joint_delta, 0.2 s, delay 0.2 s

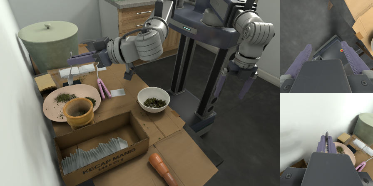R joints -45 207 227 -70 -91 90, 797 257 333, 65 -68 -34, -72 -70 1, 5. L joints 52 2 21 0 -90 0, 311 506 176, 0 0 -100, 79 -62 0, 80. Torso joints 686. Camera 884 750 608, -42 -63 -65, -85 53 4

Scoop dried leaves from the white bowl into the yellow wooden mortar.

R492485485553499498501
